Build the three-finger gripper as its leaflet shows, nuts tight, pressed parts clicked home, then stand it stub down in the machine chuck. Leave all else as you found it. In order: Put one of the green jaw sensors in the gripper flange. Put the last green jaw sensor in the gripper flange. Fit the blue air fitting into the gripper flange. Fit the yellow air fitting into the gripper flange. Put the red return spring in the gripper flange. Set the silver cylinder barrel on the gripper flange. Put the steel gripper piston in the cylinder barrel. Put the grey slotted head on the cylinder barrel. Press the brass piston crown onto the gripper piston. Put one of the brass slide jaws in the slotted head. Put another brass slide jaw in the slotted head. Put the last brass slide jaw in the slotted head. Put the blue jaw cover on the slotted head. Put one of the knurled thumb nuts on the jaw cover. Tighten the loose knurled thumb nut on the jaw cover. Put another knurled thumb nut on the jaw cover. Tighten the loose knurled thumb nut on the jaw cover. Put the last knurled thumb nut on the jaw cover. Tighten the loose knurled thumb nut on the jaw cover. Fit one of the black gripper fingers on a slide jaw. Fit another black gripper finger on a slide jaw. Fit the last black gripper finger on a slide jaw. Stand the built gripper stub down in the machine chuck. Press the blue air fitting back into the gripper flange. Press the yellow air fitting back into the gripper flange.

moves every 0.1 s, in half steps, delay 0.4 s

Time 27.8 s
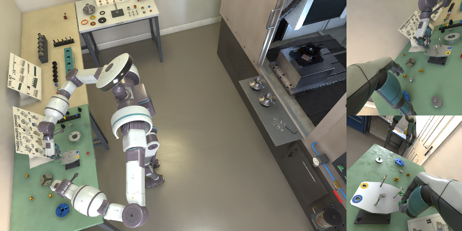C557 R262925440500600500494500400000t522543653i524572655m509556579e290862575 L304902369500600500595500470119t521514652i530370654m506370654e433839318

Rt500499500i500501500
hold
Rt500499500i500501500
Ri500502500
Rt500496500i499504500
hold
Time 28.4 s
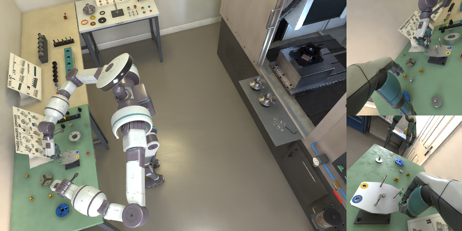C557 R262925440500600500494500400003t522541653i524573655m509556579e290862575 L304901369500600500595500470119t521514652i530370654m506370654e433839318

Rm500500501
Rt500499500i500502500m500501504
R500494500m500499508
R500474500m500499505
R497450508m500499508
R491434525500504500500m500499506
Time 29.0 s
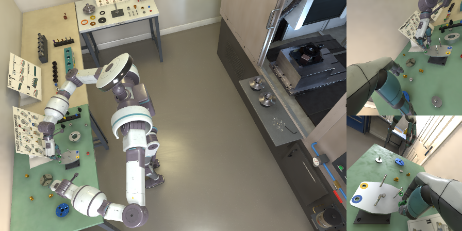C557 R262925440500600500494500400009t522537653i524576655m509556579e290863575 L304901369500600500595500470119t521514652i530370654m506370654e433839318

R483442550499510498500m500499505
R475474577499516498500m500500503
R466504593500518500500e529482577
R464516598500520500500
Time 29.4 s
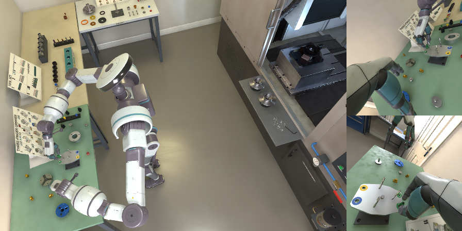C557 R262920441500600500494500400009t522537653i524578655m509555587e290860576 L303901369500600500595500470119t521514652i530370654m506370654e433839318

R464516598502522499500
R468518597501522497500
R468516597500520500500
R466516598500520500500
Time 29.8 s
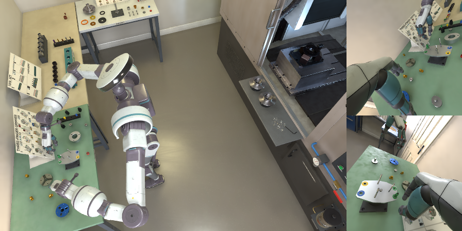C557 R257913455500600500484500401009t522537653i524578655m509554592e293856589 L304902369500600500595500470119t521514652i530370654m506370654e433839318

R464516598500522500500e540476562
R464516598500522500500
R467516600502522499500
R468516597502522499500
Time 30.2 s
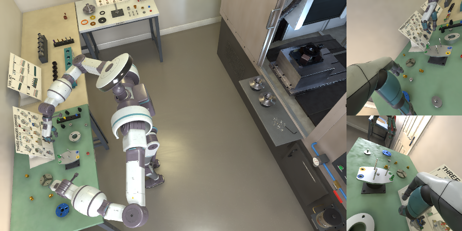C557 R250917475500600500469500405009t522537653i524578655m509554593e302853605 L303902369500600500595500470119t521514652i530370654m506370654e433839318

R466514598501520502500
R466516598501520502500
R466516598500522500500
R466516598500522500500e533476534
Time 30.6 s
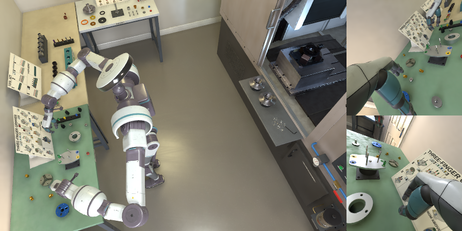C557 R243920496501600499454500411009t522537653i524578655m509554593e311849617 L303901369500600500595500470119t521514652i530370654m506370654e433839318

R468518593500520500500e526478528
R474526575500516500500
R484538552502510499500
R490534528
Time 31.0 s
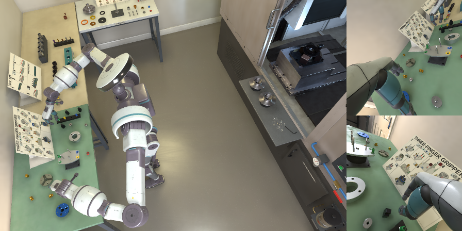C557 R236923517500600499441500420009t522537653i524578655m509554593e319845626 L304901369500600500595500470119t521514652i530370654m506370654e433839318

R495526509
R498514501501500502500
R500504500
hold
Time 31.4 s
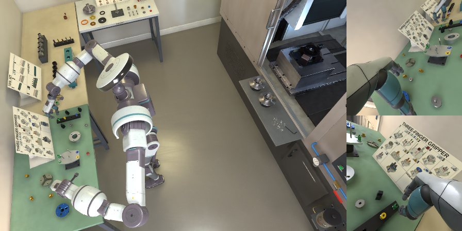C557 R231929533501600499432500427009t522537653i524578655m509554593e324843631 L304902369500600500595500470119t521514652i530370654m506370654e433839318

hold
hold
R505506491i500501500
R511512485t500496500i499505500
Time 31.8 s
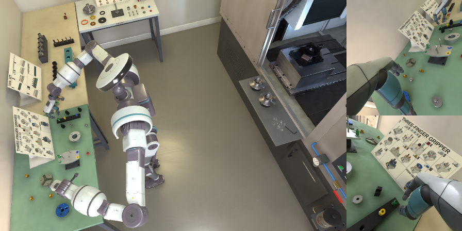C557 R230932534500600500431500427009t522537653i524578655m509554593e324844630 L303901369500600500595500470119t521514652i530370654m506370654e433839318

R516520481t500495500i499506500
R515524483t500495500
R511524489
R506522493
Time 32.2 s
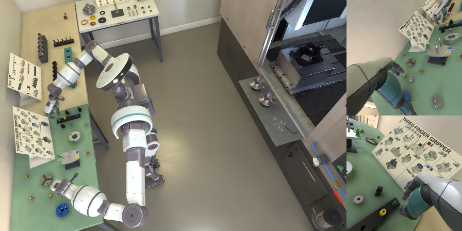C557 R231933533500600500431500427009t522537653i524578655m509554593e324844630 L303901369500600500595500470119t521514652i530370654m506370654e433839318

R503518497
R502514499
hold
hold
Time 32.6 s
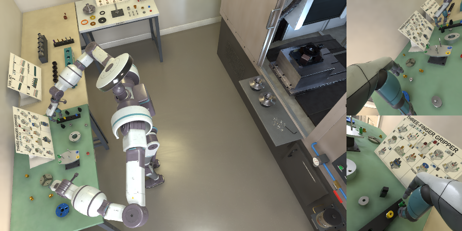C557 R233937530500600500431500427017t521532654i523584655m509554593e323846629 L304902369500600500595500470119t521514652i530370654m506370654e433839318

hold
Rt500506500i500497500
Rt500507500i500495500
Rt500507500
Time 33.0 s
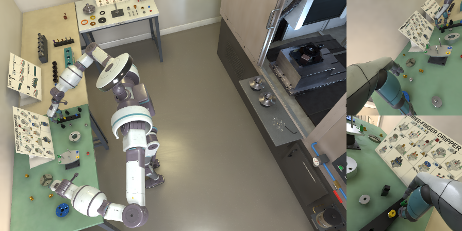C557 R233940530500600500431500427017t521532654i523584655m509554593e323848629 L303901369500600500595500470119t521514652i530370654m506370654e433839318

Rt500506500i501495500
Rt500505500i501495500
Rt500505500i501495500
Rt500505500i501495500
Rt500505500i500495500
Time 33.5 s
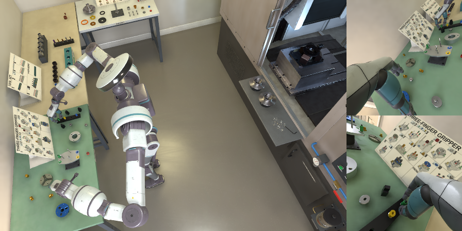C557 R233940530500600500431500427008t522539654i523579655m509554593e323847629 L303901369500600500595500470119t521514652i530370654m506370654e433839318

Rt500502499i500499499
Rt500505498i500496498m500500499
Rt500508497i501493497m500499496
Ri501493498
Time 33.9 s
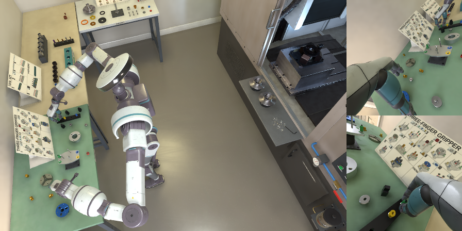C557 R233940530500600500431500427000t522544654i524574655m509554593e323847629 L304901369500600500595500470119t521514652i530370654m506370654e433839318

R500498500t501506498m500500496
R500494500m500500496
R499484498m500500496
R499468498m500500496
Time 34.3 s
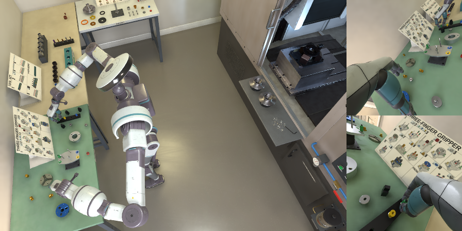C557 R233940530500600500431500427000t521545653i524574654m509554590e323847629 L303902369500600500595500470119t521514652i530370654m506370654e433839318

R505448485500502500500
R512428465502504499500m500500496
R519428441502510499500e484486493
R526444419499516498500m500500496
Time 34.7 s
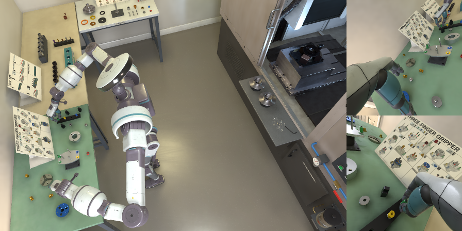C557 R233937530500600500431500427000t521545653i524573654m509554585e323847629 L303901369500600500595500470119t521514652i530370654m506370654e433839318

R533464405499520498500
R533470399500520500500m500501498
R533474399502520499500
R533474400502520499500
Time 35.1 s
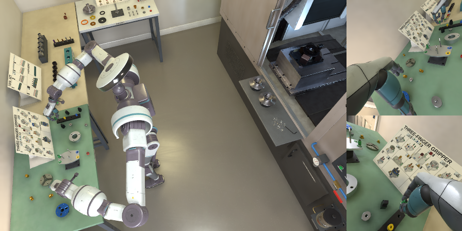C557 R236924521500600500427500431000t521545653i524573654m509554581e322844629 L304901369500600499595500470119t521514652i530370654m506370654e433839318

R533474400502522499500e453536432
R533476399500522500500e451536425
R532474397501520502500e449536417
R534478398502520499500e448540409
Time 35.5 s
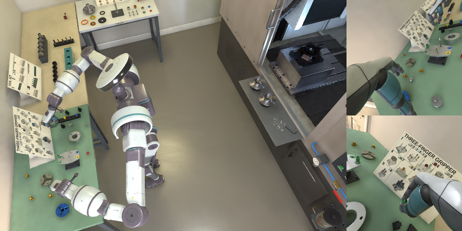C557 R243917500501600500418500443000t521545653i524573654m509555579e315850621 L303901369500600499595500470119t521514652i530370654m506370654e433839318

R533472399502520499500e449534400
R535476400502520499500e453532394
R534476398503520501500e456528386
R533476399503520501500e459526381
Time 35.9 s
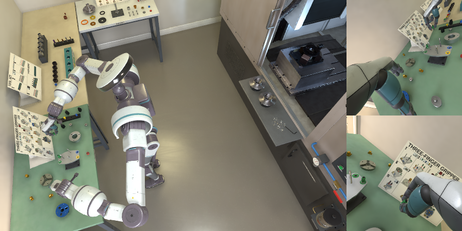C557 R250912479500600499410500457000t521545653i524573654m509555579e305858605 L304902369500600500595499470119t521514652i530370654m506370654e433839318

R533478399502522499500e463524377
R534482398502522499500e470522372
R532500403503518501500e482522380
R530534413503514501500e496530398
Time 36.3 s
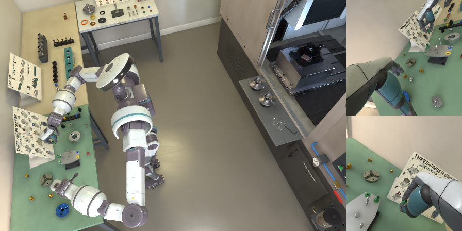C557 R257906458500600500404500471000t521545653i524573654m509555579e295865584 L303901369500600499595500470119t521514652i530370654m506370654e433839318

R522564437e507536432
R511572468500504500500e513534469
R503564490e515526494
R500548500
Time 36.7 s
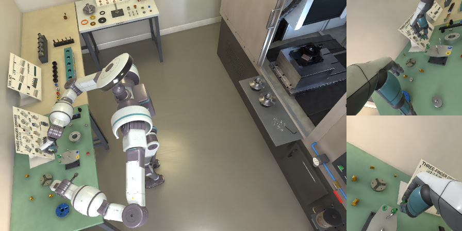C557 R263905437501600500401501486000t521545653i524573654m509555579e289870558 L303901369500600499595500470119t521514652i530370654m506370654e433839318

R501530502
hold
hold
hold
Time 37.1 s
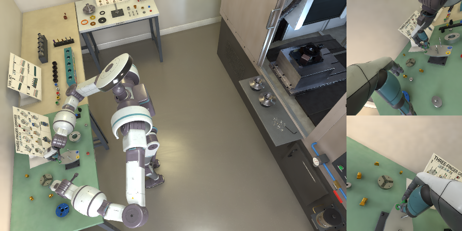C557 R266919430501600501401501489000t521545653i524573654m509555579e291877548 L303901369500600500595500470119t521514652i530370654m506370654e433839318

hold
R500502500499498503500
R498504501
R498506501
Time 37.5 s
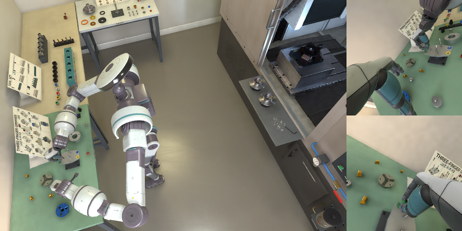C557 R266921431501600500401501489000t521545653i524573654m509555579e292878549 L304901369500600500595500470119t521514652i530370654m506370654e433839318

R498506501
R500506500
R500506500
R500506500
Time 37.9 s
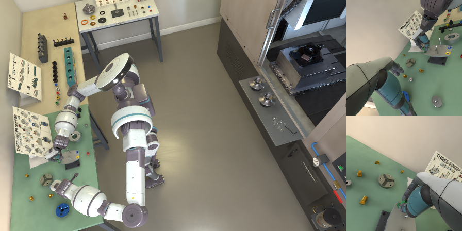C557 R265922431500600500401500488000t521545653i524573654m509555579e292878550 L304902369500600500595500470119t521514652i530370654m506370654e433839318

R500508500
R500508500
R500510500
R500508500
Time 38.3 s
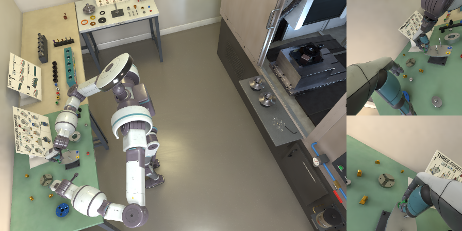C557 R265923431500600500401500488000t521545653i524573654m509555579e293879550 L303901369500600500595500470119t521514652i530370654m506370654e433839318

R500506500
R500508500
hold
R498508501
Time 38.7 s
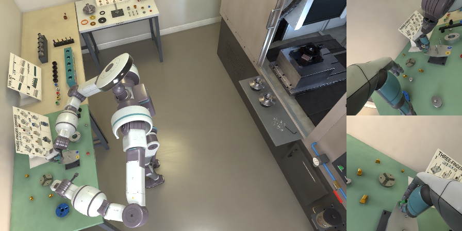C557 R265925430500600500401500488000t521545653i524573654m509555579e293880550 L304902369500600500595500470119t521514652i530370654m506370654e433839318

R498500501
hold
hold
hold
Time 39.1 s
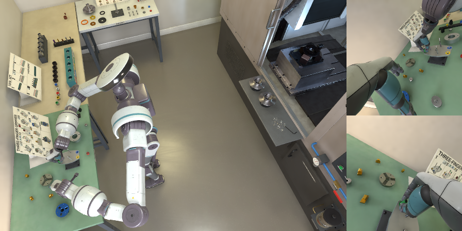C557 R266925430500600500401499488000t521544653i524573654m509555579e294880550 L304901369500600500595500470119t521514652i530370654m506370654e433839318

hold
hold
Rt501504499i501497499
Rt500501500i500499500
Rt500499500i500501500
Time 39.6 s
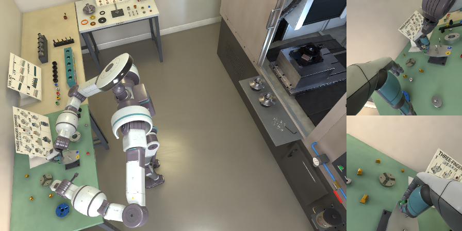C557 R266925430500600500401500488000t522544653i524572654m509555579e294880550 L304901369500600500595500470119t521514652i530370654m506370654e433839318

hold
Rt500499500i500501500
Ri500502500
Rt500497500i499503500
hold
Ri500501500
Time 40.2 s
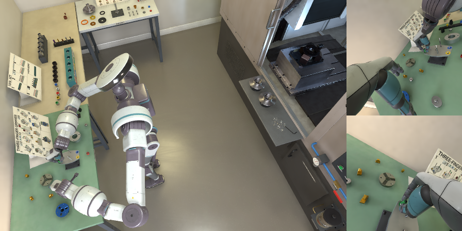C557 R265925431500600500401500488002t522542653i524574654m509555579e294880550 L304901369500600500595500470119t521514652i530370654m506370654e433839318

Rt500498500i500501500m500501504
R500492500m500499505
R500474500i499502501m500499510
R499448503m500500506
R500422506i500501500m500501505e481468501
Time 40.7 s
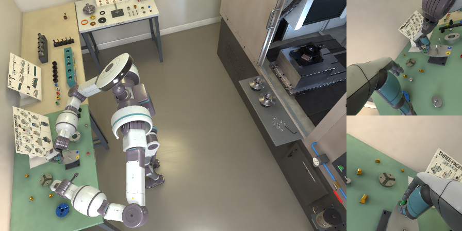C557 R265925431500600500401500488006t521539653i524576654m509555579e294880550 L303901369500600500595500470119t521514652i530370654m506370654e433839318

R500412522500498500500m500500503e480462515
R500424549500496500500m500500503e488466546
R501454577500494500500m499500503e498474576
R499488595500492500500e512482601
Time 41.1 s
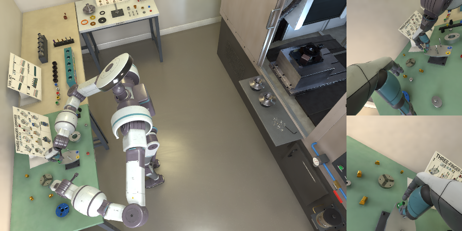C557 R265919431499600500401499488008t521538653i523578655m509554588e292878550 L303901369500600500595500470119t521514652i530370654m506370654e433839318

R500512601501490497500m500500502e525488611
R500524601501488497500e533488614
R501528599499490498500e540486615
R501530599500490500500e544482614
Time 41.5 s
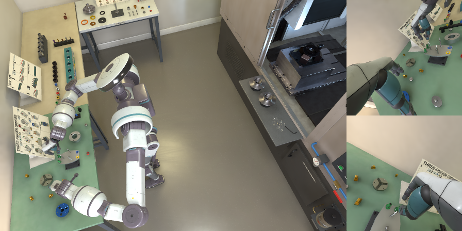C557 R266904440499600499401499485008t521538653i524578655m509555591e290871559 L304902368500600500595500470119t521514652i530370654m506370654e433839318

R501526599500490500500e549474612
R502528601499490498500e552470608
R499528600499488498500e556464607
R499530600500488500500e560460601
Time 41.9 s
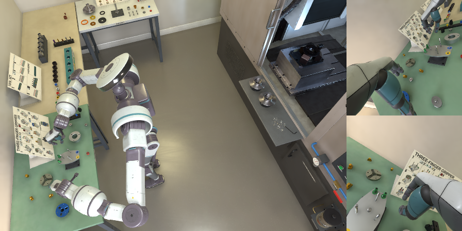C557 R266908461499600500403499478008t521538653i524578655m509555593e297869583 L304902369500600500595500470119t521514652i530370654m506370654e433839318

R499526600500490500500e562454596
R502526601500490500500e564448591
R502528601499490498500
R499526600499490498500
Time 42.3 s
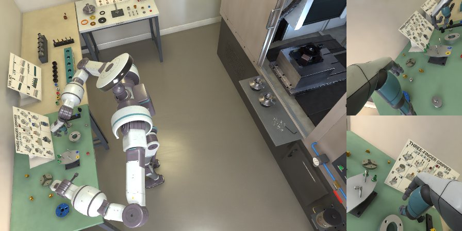C557 R266914482500600500405500470008t521538653i524578655m509555593e308863606 L304902369500600500595500470119t521514652i530370654m506370654e433839318

R499528600499490498500
R499528600500490500500
R501526599500488500500
R501526599498488501500
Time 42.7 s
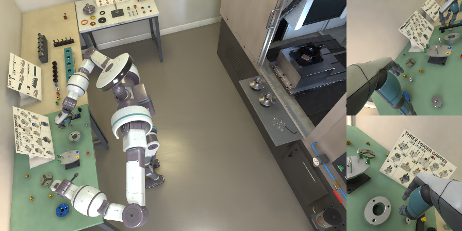C557 R266920503499600500407499462008t521538653i524578655m509555593e321852625 L304902369500600500595500470119t521514652i530370654m506370654e433839318

R500526597498490501500
R500524586499492498500
R499518567500494500500
R500514548500496500500
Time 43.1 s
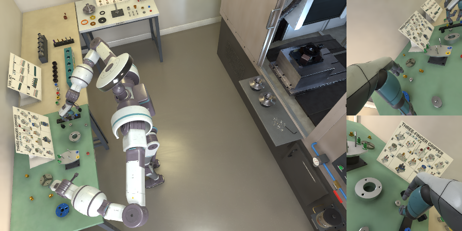C557 R266926524500600500411500455008t521538653i524578655m509555593e335840638 L303901369500600500595500470119t521514652i530370654m506370654e433839318

R501510530
R499504513500498500500
hold
hold
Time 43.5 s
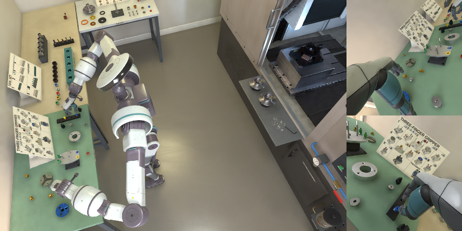C557 R266931542500600500414499449008t521538653i524578655m509555593e344830645 L304901369500600500595500470119t521514652i530370654m506370654e433839318

R505506491t500498500i499501500
R509512484t500495500i499505500
R513520478501500497500t500493500i499507500
R511524480
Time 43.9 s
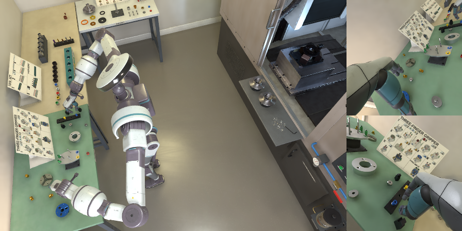C557 R266932546499600500415499447008t521538653i524578655m509555593e346828646 L304901369500600500595500470119t521514652i530370654m506370654e433839318

R509524486
R505522491
R503518497
R500512500
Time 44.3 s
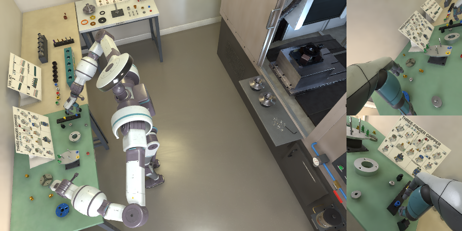C557 R268934543500600500415500447015t521534653i523583655m509555593e345830646 L304901369500600500595500470119t521514652i530370654m506370654e433839318

R500506500
hold
hold
hold
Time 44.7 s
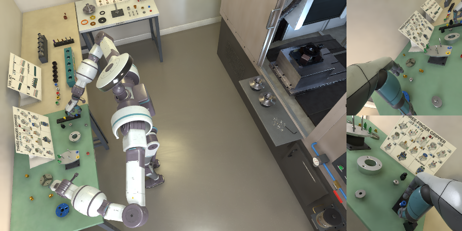C557 R269939541501600500415501448019t521531653i523585655m509555593e343834644 L303901369500600500595500470119t521514652i530370654m506370654e433839318

Rt500505500i500497500
Rt500506500i500496500
Rt500506500i500496500
Rt500505500i500495500
Rt500504500i500495500
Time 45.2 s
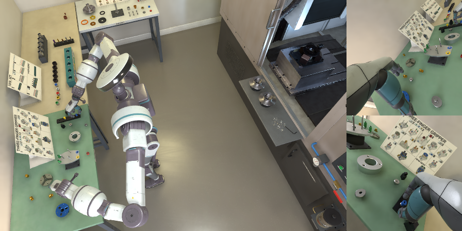C557 R269940541500600500415500447019t521531653i523585655m509555593e343834644 L304901369500600500595500470119t521514652i530370654m506370654e433839318

Rt500504500i501495500
Rt500504500i501495500
Rt500504500i501495500
Rt500505500i500495500
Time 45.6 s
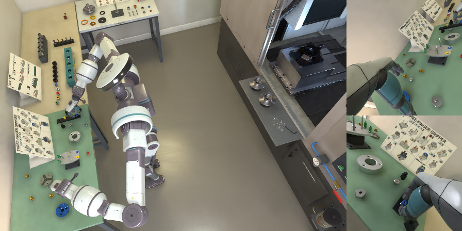C557 R269940541501600500415500447009t521538653i523580655m509555593e343834644 L303901369500600500595500470119t521514652i530370654m506370654e433839318

Rt500502500i500497500
R500498500t500503499i500497499m500500499
R500496500t501507498i501494498m500499496
R499484498
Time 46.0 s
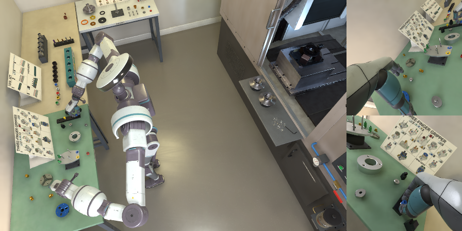C557 R269940541500600500415500447002t521542654i524574655m509555593e343834644 L304901369500600500595500470119t521514652i530370654m506370654e433839318

R500468496t500508498i501492498m500500496
R507456474500496500500m500500496
R516450442500490500500m500500496
R523454413500484500500t501507498m500500496e467516481
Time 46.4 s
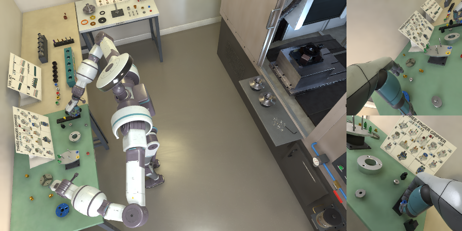C557 R269939541501600500415501448000t522543653i524573655m509554591e343834644 L303902369500600500595500470119t521514652i530370654m506370654e433839318

R525464402500480500500e457530472
R525470395500478500500m500500496e452542466
R529476396499478498500e449546460
R525472397500480500500m500500496
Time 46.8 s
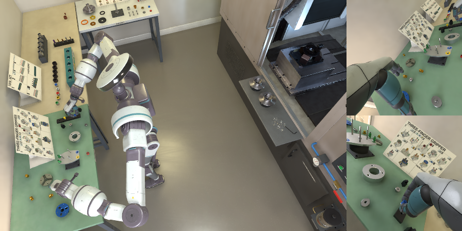C557 R272930533500600500417500444000t521544653i524573655m509554586e343833644 L304901369500600499595500470119t521514652i530370654m506370654e433839318

R528472398500480500500
R527474396500478500500
R527472396500478500500m500502498
R529474396499478498500e436536431
